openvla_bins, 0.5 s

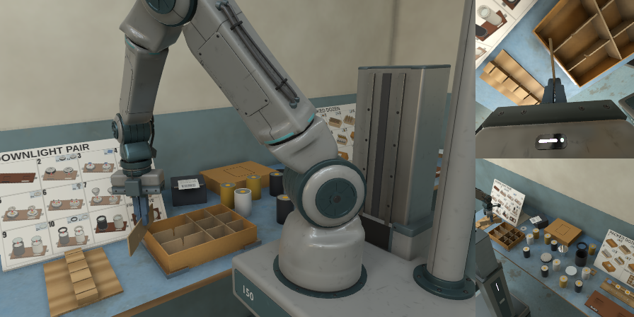R -228 147 797, 3 96 27, 100 -2 -4, 2. Base. Camera 469, -3 -96 -27

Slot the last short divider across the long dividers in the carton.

161 121 153 125 59 108 0 128 128 128
